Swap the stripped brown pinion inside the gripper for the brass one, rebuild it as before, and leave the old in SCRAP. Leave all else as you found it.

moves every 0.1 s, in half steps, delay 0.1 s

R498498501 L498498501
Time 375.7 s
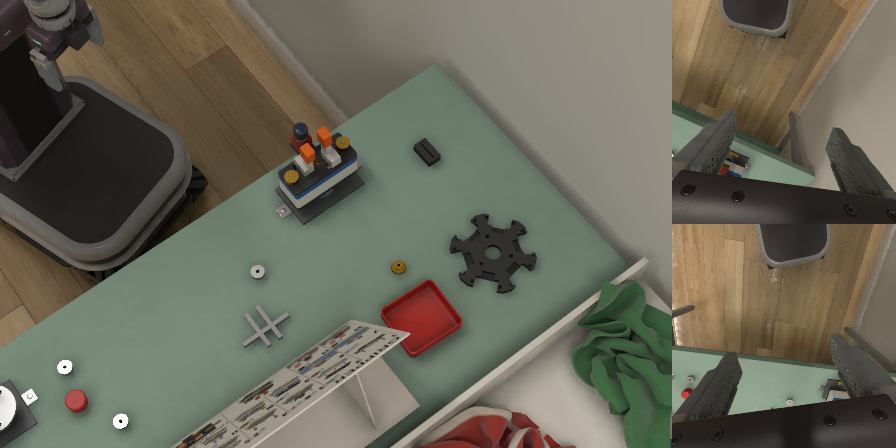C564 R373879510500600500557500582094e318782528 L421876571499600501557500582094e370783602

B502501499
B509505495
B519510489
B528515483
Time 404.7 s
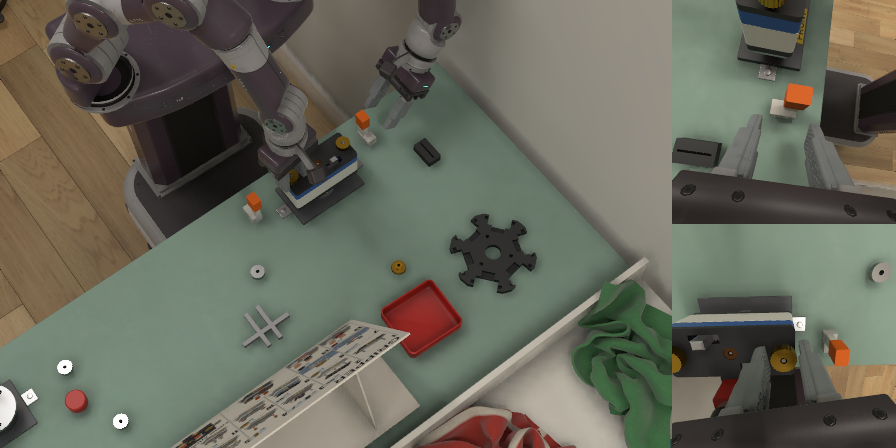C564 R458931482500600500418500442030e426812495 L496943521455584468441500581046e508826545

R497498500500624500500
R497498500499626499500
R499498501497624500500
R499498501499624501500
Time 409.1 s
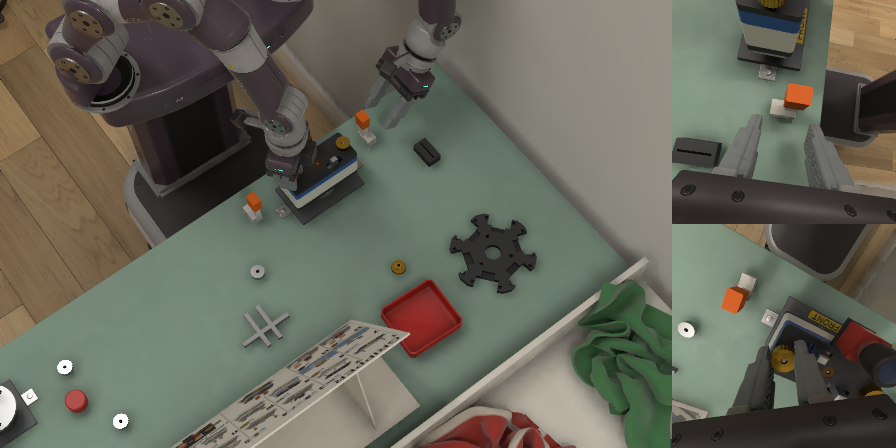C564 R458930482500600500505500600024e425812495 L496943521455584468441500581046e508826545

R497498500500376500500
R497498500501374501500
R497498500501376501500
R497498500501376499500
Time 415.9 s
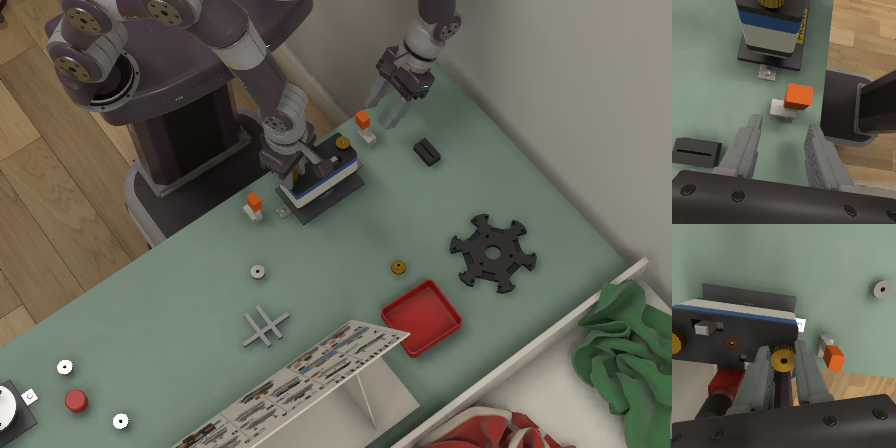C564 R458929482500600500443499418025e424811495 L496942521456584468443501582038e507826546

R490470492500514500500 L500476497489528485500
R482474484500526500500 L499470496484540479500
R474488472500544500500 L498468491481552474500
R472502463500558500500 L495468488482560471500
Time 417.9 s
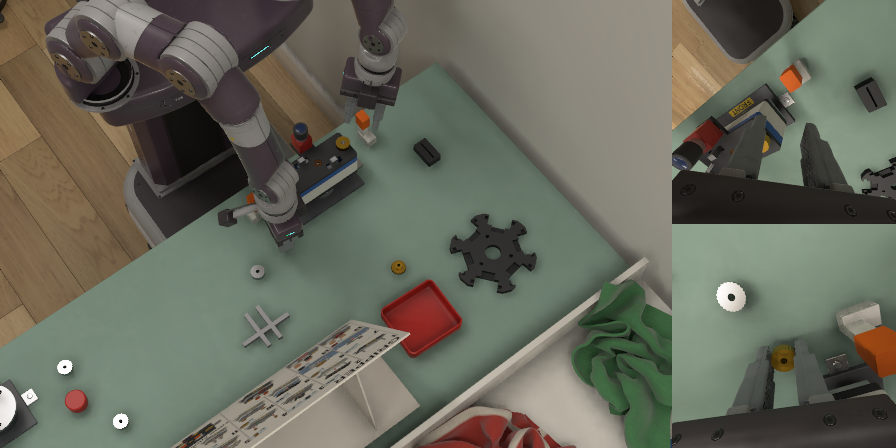C564 R452953462499600500457500590025e431831477 L488925508486599490594510467038e474809543

R499510501500500500508 L481492482499574484500
L478494482501574486500
R500490500 L477496481501572486500
R499480501 L475498479502572487500
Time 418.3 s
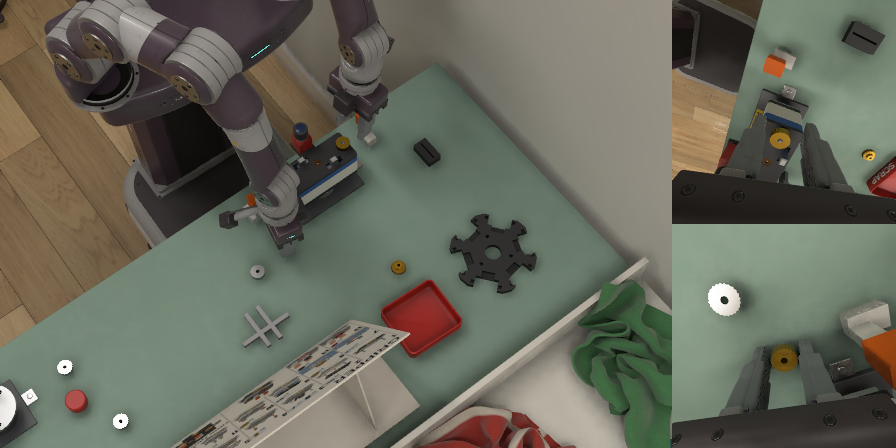C564 R452954462499600500457499590033e432831477 L484923504493600496564501423038e470808541

R499468501 L477502481503564489500
R496462501 L478506482503554492500
R497466500 L485510487502538496500
R499476501 L490512492500524497500
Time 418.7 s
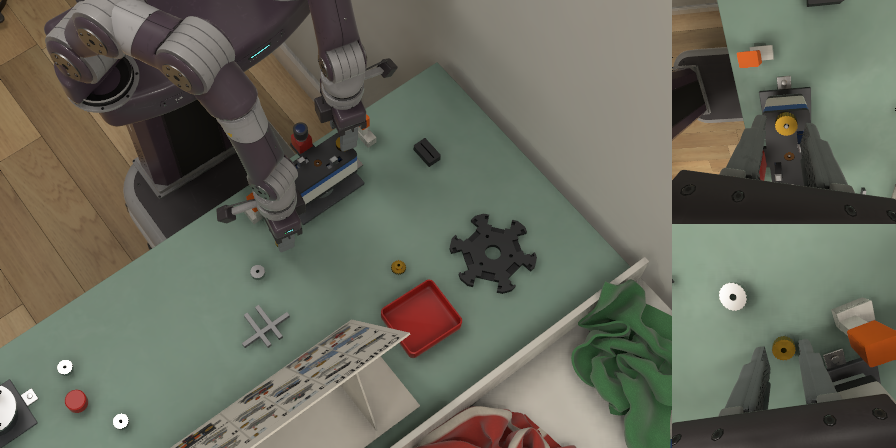C564 R452948462500600500457500590033e429826478 L480925500499600500529500404038e467809536

R500488503 L496508498501510499500
L499502501500504500500
R500498500 L499498501
hold
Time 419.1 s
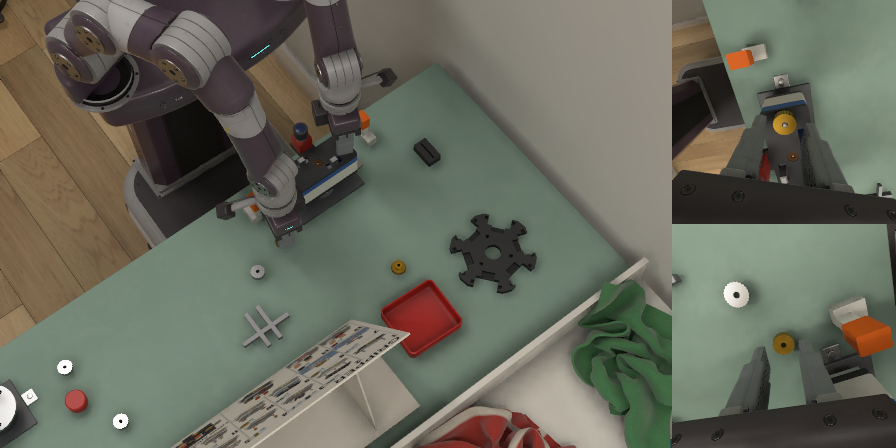C564 R452946462499600500457500590033e429825479 L479926499499600500524501403038e467810535

L499500501
R499498501 L501510501
L503520503
L503522503
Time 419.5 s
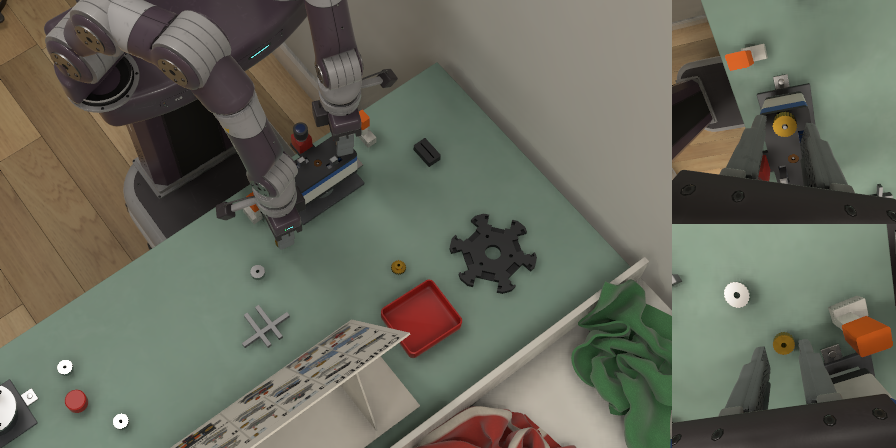C564 R452946462499600500457500590033e429825479 L480928499499600500524501403038e468811534

L500518503500500500482
L499510501
hold
hold
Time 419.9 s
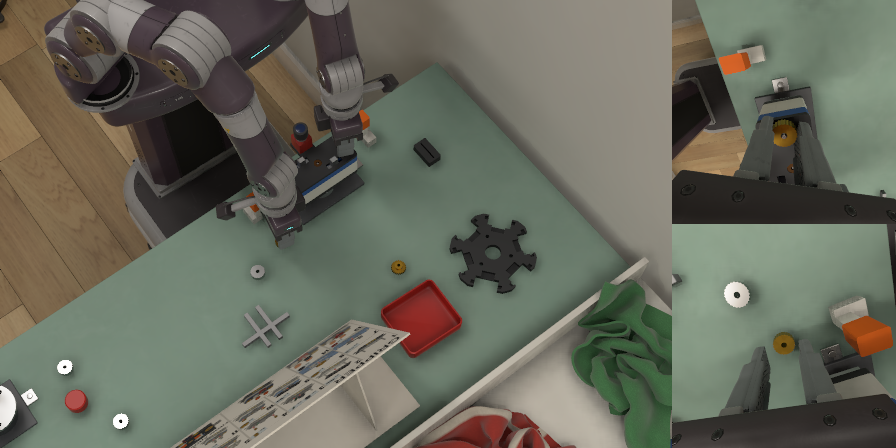C564 R452946462499600500457500590033e429825479 L480931499499600500524500403024e468813533

L497502503501492499500
L500502503500454497494
L500502503499412499500
L499500501500388500500
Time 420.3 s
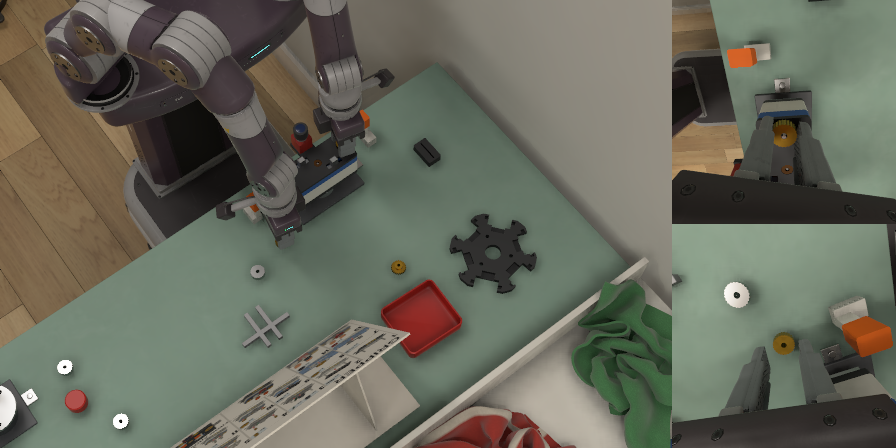C564 R452946462499600500457500590033e429825479 L480931499500600500553500415024e468813533

L499500501500382500500
L497500503499382501500
L497500503499384501500
L497500503499384501500
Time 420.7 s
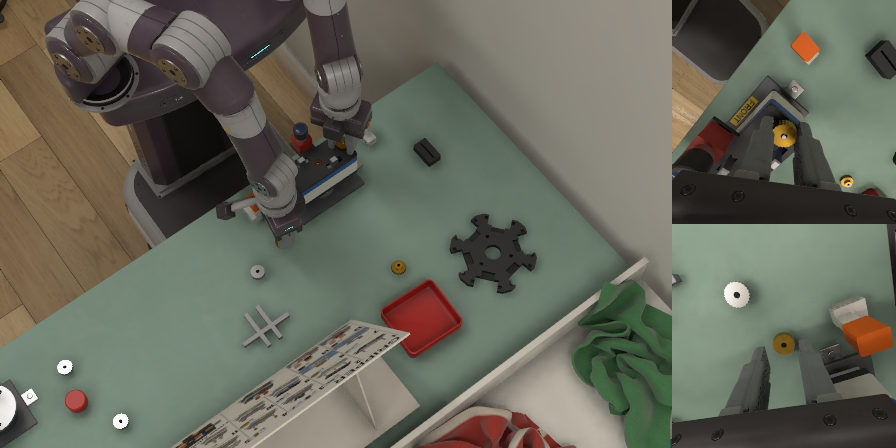C564 R452946462499600500457500590033e429825479 L480931499500600500599500483024e468813532

L497500503500384503500
L497500503500384503500
L497500503500384503500
L497500503500384503500
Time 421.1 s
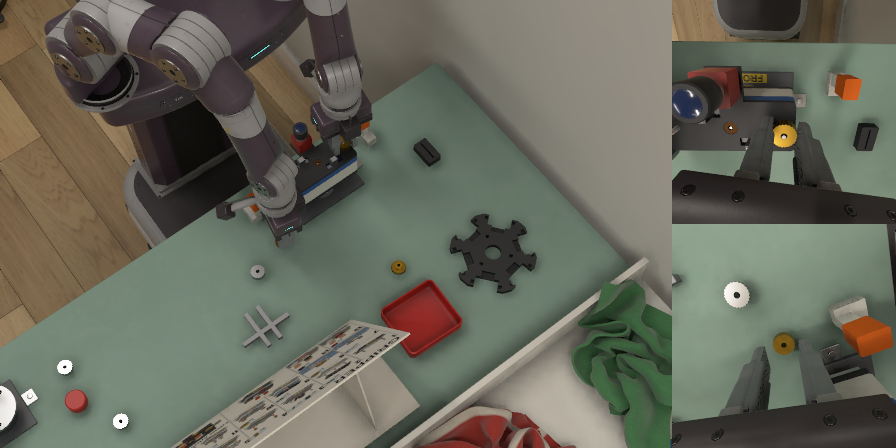C564 R452946462499600500457500590033e429825479 L480931499500600500578500562024e468812532

L497500503500384503500
L497500503500384503500
L499500501499384501500
L499500501499384501500
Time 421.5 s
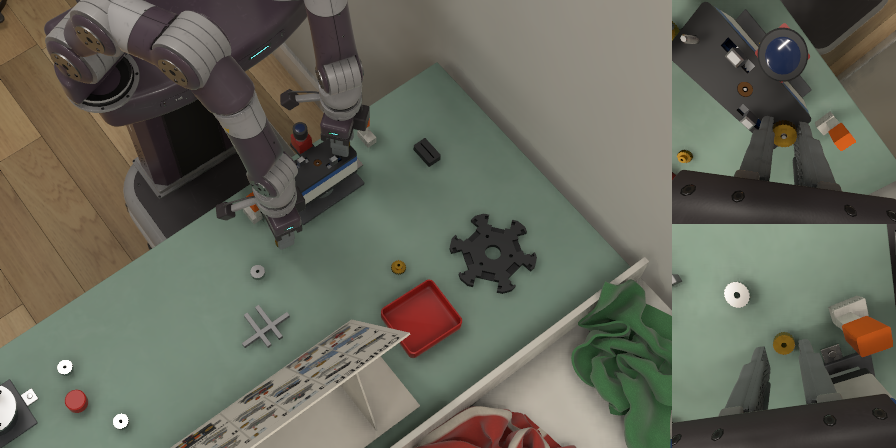C564 R452946462499600500457500590033e429825479 L480931499500600501507499600024e468812532

L499500501499384501500
L499500501499384501500
L499500501499384501500
L499500501499384501500
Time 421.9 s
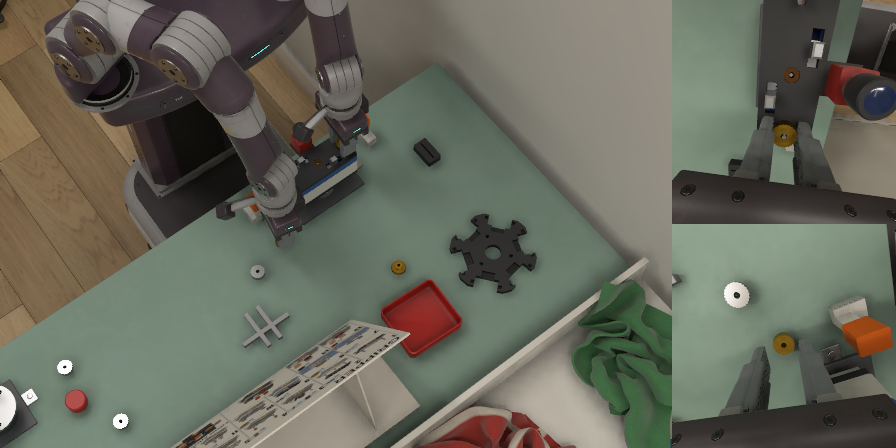C564 R452946462499600500457500590033e429825479 L480931499500600500430500572024e469812532

L499500501499384501500
L499500501499386501500
L499500501500402500510
L497500503500480500505
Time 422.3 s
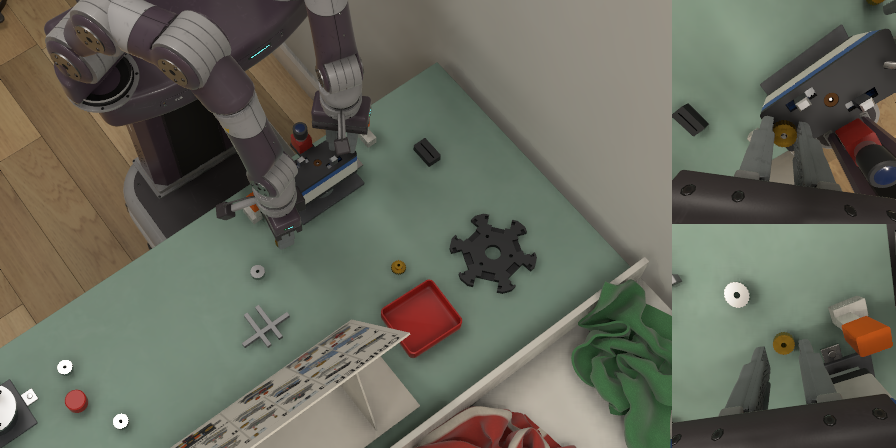C564 R452946462499600500457500590033e429825479 L480931499500600500400500501029e469812531

L499500501500568500500
L500498500500616500500
L499498501500624500500
L499498501499624499500
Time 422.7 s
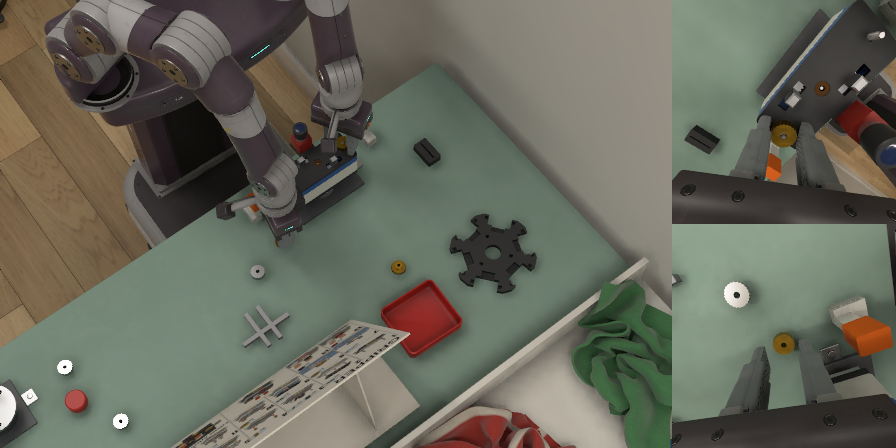C564 R452946462499600500457500590033e429825479 L480931500499600500420499560029e469812531

L499498501500626497500
L499498501500624497500
L499498501501624499500
L499498501500624500500
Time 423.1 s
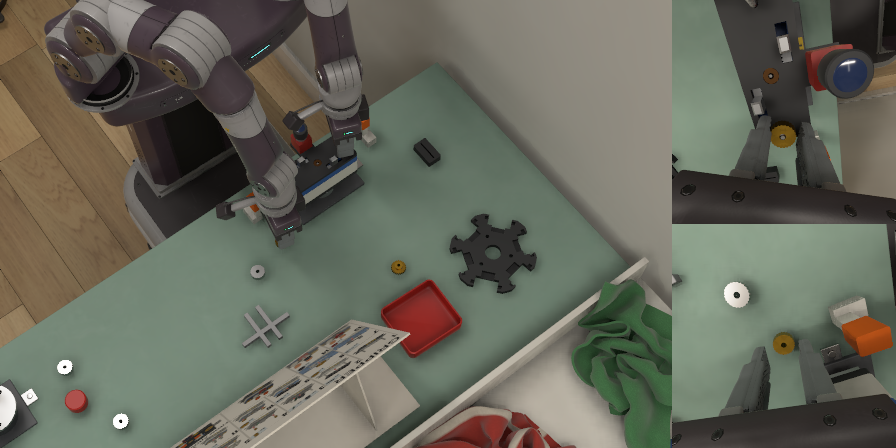C564 R452946462499600500457500590033e429825479 L480931500500600500498500600029e469812531

L499498501500624500500
L499498501501626499500
L499500501501626499500
L499500501501624499500
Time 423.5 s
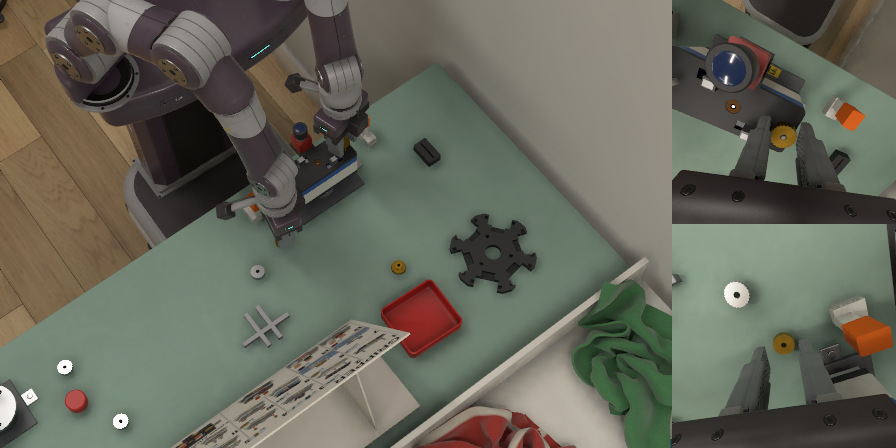C564 R452946462499600500457500590033e429825479 L480931500500600501577500563029e469812531

L501498501499624499500
L499498501499624499500
L499498501501624499500
L499500501501624499500
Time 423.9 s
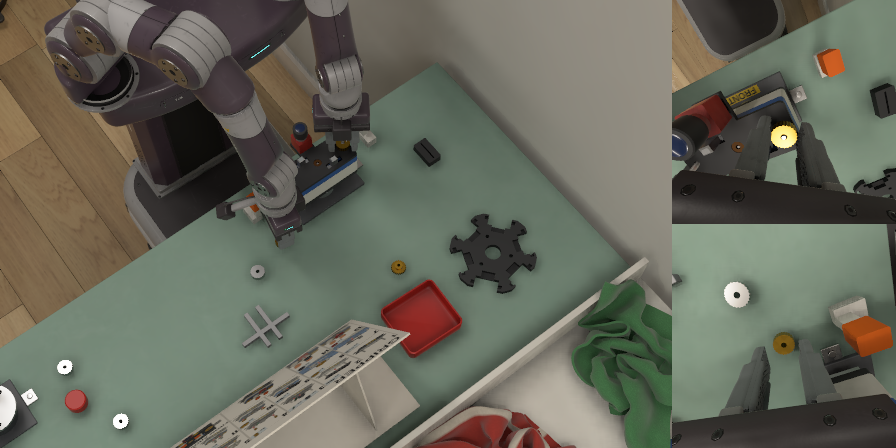C564 R452946462499600500457500590033e429825479 L480931500500600500598500480029e469812531

L499500501500624497500
L499498501500624497500
L499498501500624497500e497502506
L500498500500624500500
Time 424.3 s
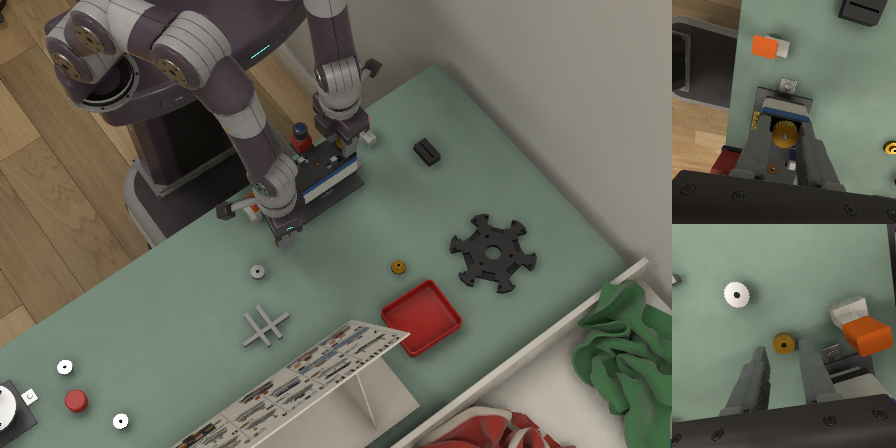C564 R452946462499600500457500590033e428825479 L480931500501600500545500411029e468812531

L499498501500624500500
L500498500499624499500
L499500501500624497500
L499498501500624497500
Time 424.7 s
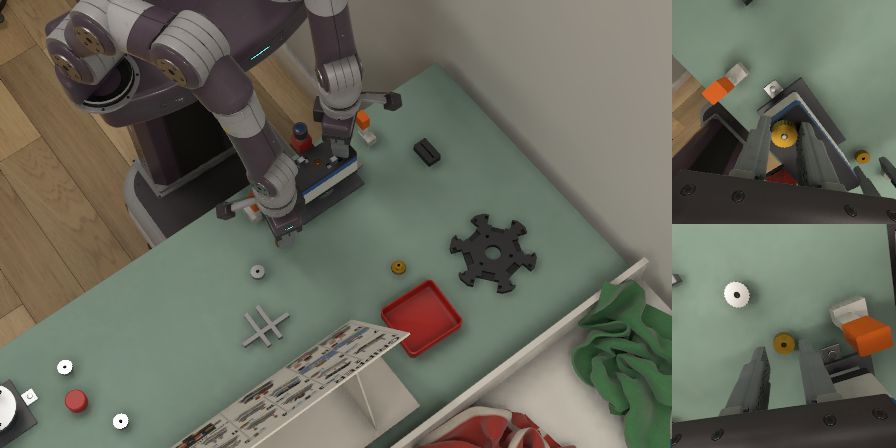C564 R452946462499600500457500590033e428825479 L480931500500600500458500409029e469812531

L499498501501608499491
L499498501500524500500
L499500501499434501500
L499500501499386501500
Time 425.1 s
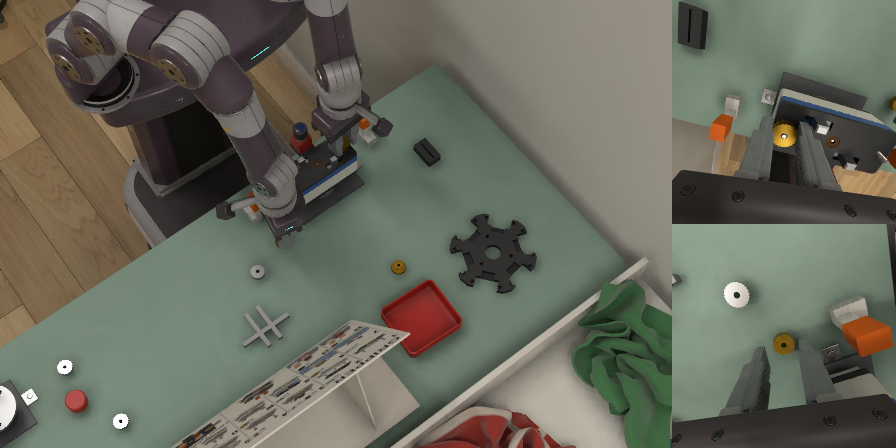C564 R452946462499600500457500590033e428825479 L480931500500600500439500420024e469812531

L499500501499376501494
L500498503499376501500
L500498503500374503500
L500498503500374503500
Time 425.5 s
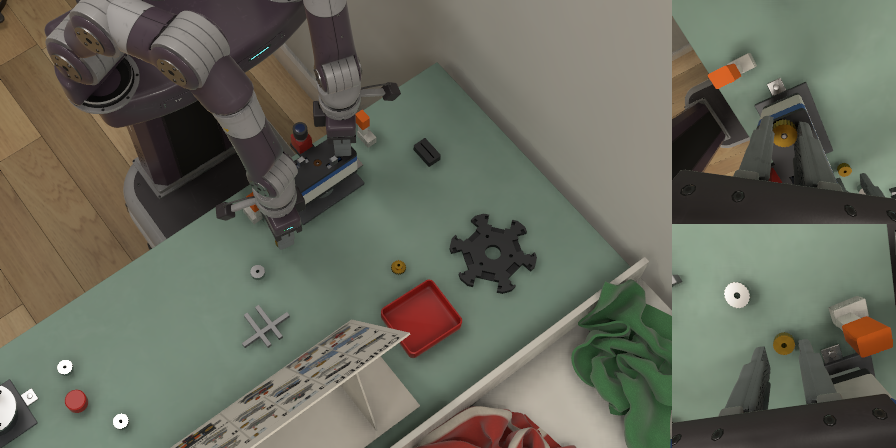C564 R452946462499600500457499590033e428825479 L480931499500600500525500403024e469811531

L500498503500376500500
L500498503500376500500
L500500503500376500500
L498498504499374501500
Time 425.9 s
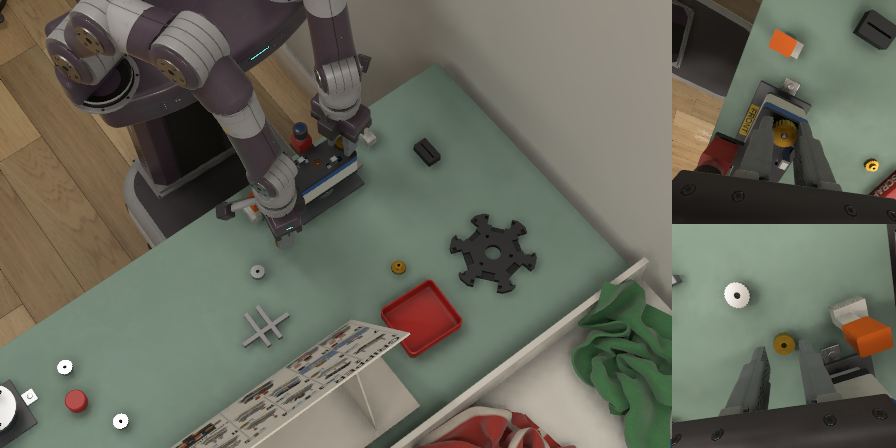C564 R452946462499600500457500590033e428825479 L480931499501600500591499458024e469811530

L498498504499374501500
L498498504500376503500
L498498504500376503500
Re501500499 L498500504500376503500e500504506
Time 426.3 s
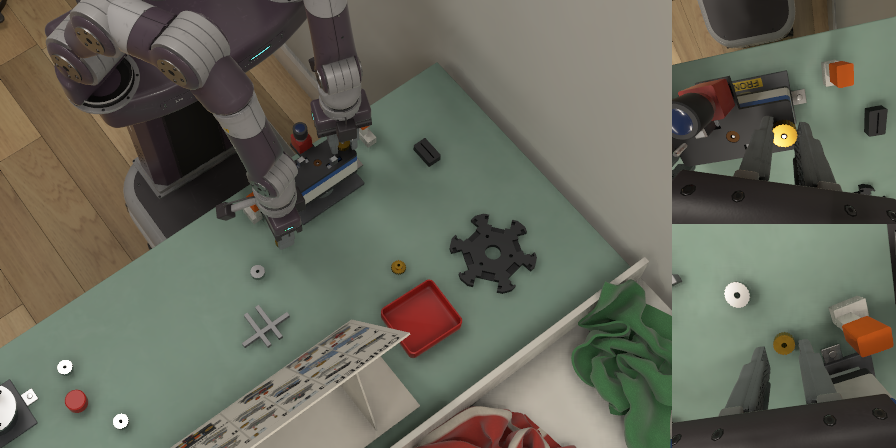C564 R452946462499600500457500590033e428825479 L480931499500600500589499546024e469811531

L498500504500376503500
L497500503500376503500
L497500503499376501500
L497498503499376501500
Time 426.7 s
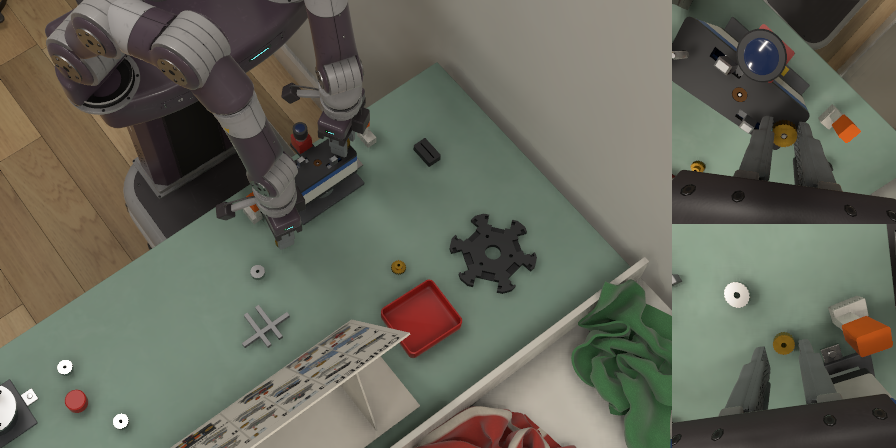C564 R452946462499600500457500590033e428825479 L480931499500600501520500598024e469812531

L497498503499374501500
L497498503499374501500
L497500503499374501500
L497500503499376501500
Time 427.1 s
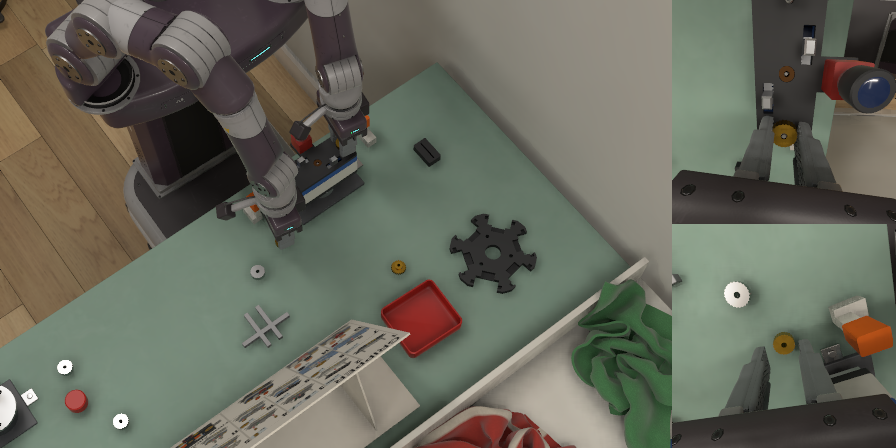C564 R452946462499600500457500590033e428825479 L480931500500600500435500576024e469812531

L497498503499376501500
L499498501499376501500
L499498501499384501500
L499498501499426501500
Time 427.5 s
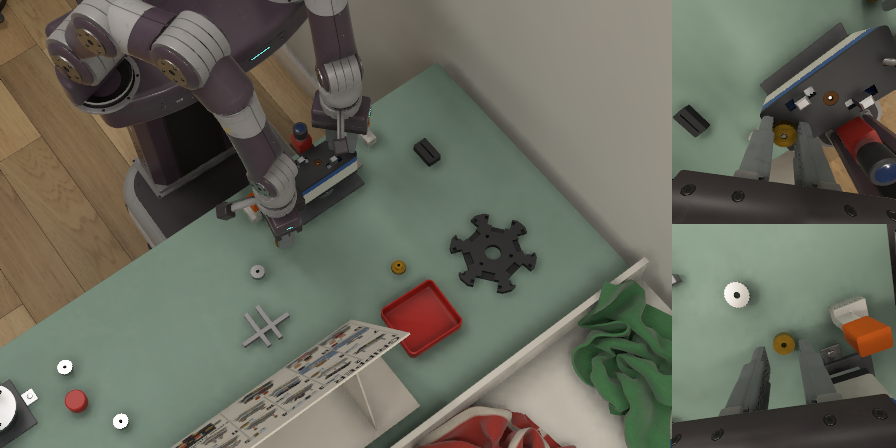C564 R452946462499600500457500590033e428825479 L480930500500600500400500500024e469811531

L499500501500470500500
hold
hold
L499500501500550500510
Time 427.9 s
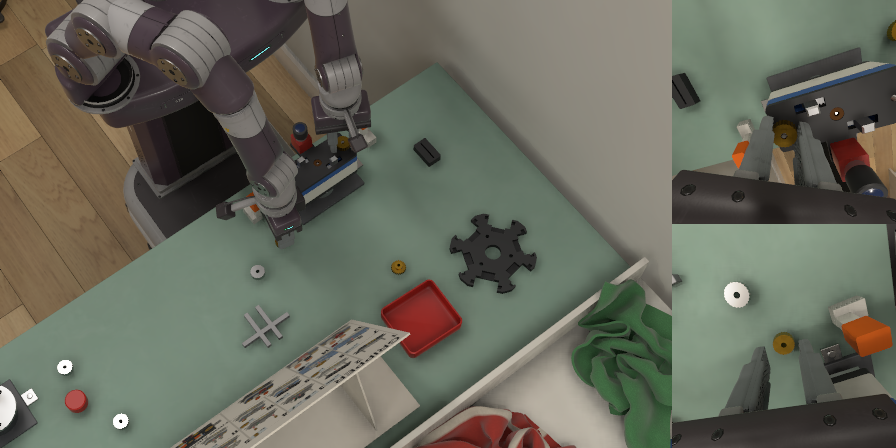C564 R452946462499600500457500590033e428825479 L480930500500600499401500486024e469811531

L499500501500600500505
L499498501501624499500
L499498501501626499500
L499498501500624500500
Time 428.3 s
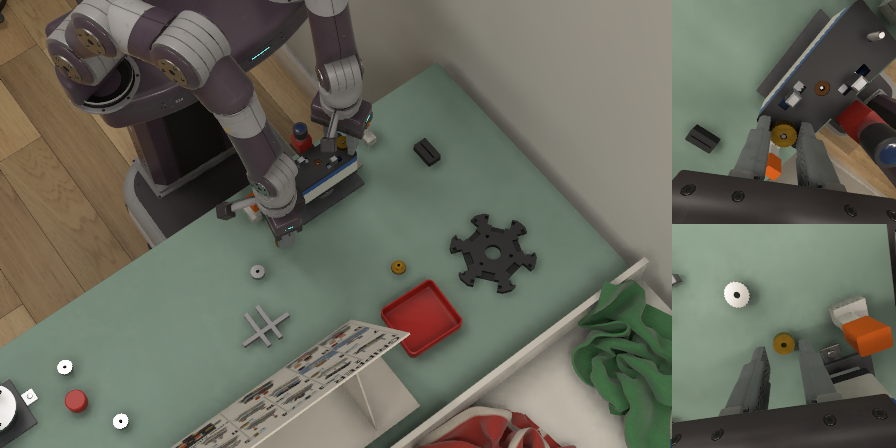C564 R452946462499600500457500590033e428825479 L480931500500600500421500561029e469811531

L499498501500624500500
L499498501499624499500
L499498501500624497500
L499498501501624499500
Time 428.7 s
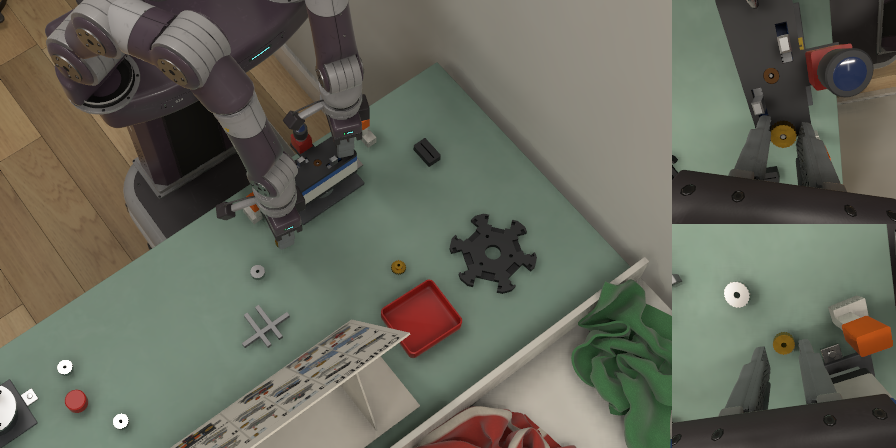C564 R452946462499600500457500590033e428825479 L480931500500600500498500600029e469811531

L499498501501624499500
L499498501500624500500
L499498501500624500500
L500498500501626499500
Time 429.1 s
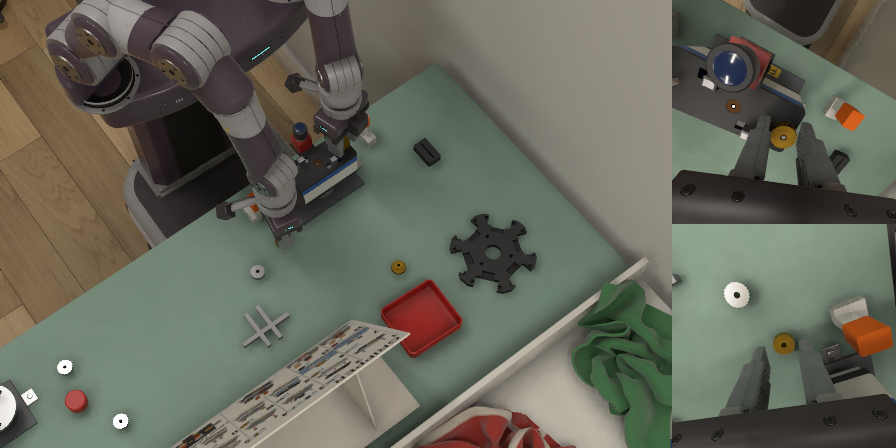C564 R452946462499600500457500590033e428825479 L480930500499600500577500564029e469811531

Re501500499 L500500500500626497500e498504504
L499500501500624497500
L499498501501624499500
L499498501501624499500
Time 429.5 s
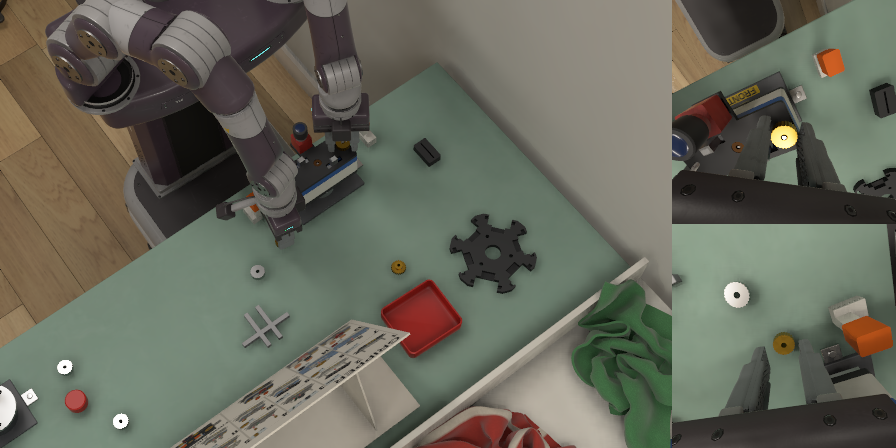C564 R452946462499600500457500590033e428825479 L480930500500600501598500479029e468812531

L499500501500624500500
L500500503500624500500
L500498503499624499500
L499498501500624497500
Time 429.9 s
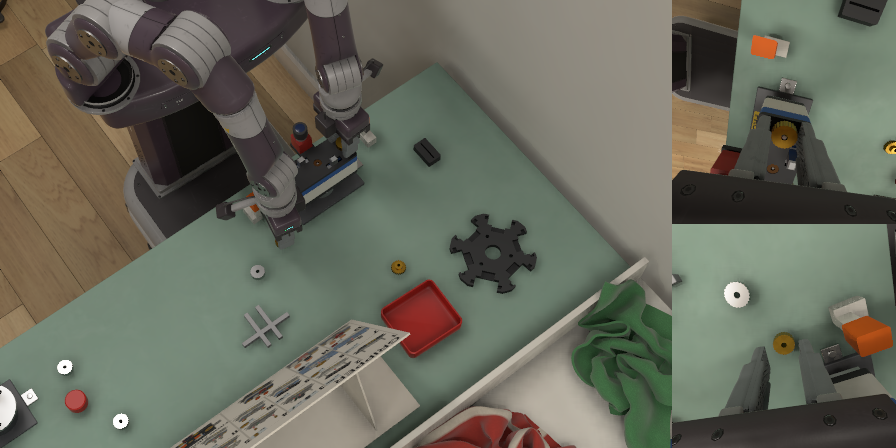C564 R452946462499600500457500590033e428825479 L480931500500600500545500411029e469812531

L499498501500624497500
L499498501501624499500
L500498500500624500500
L499498499499624499500
